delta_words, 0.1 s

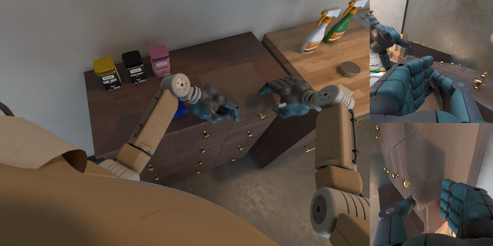R 380 656 490, -21 76 61, -24 -65 72, 52, tips 0 -42 181, 43 36 184, 14 36 184, -14 36 184, -43 36 184. L 170 630 399, 76 65 4, -56 69 -46, 0, tips 0 13 180, 43 -5 183, 14 -5 183, -14 -5 183, -43 -5 183. Camera 1613, 0 87 49, 100 0 0

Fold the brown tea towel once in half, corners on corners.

R right 1 up 3 near 2 tipnear 1 close 11t500506500i500494500m500494500r500494500l500494500 L right 0t500471483i500513494m500513494r500513494l500513494
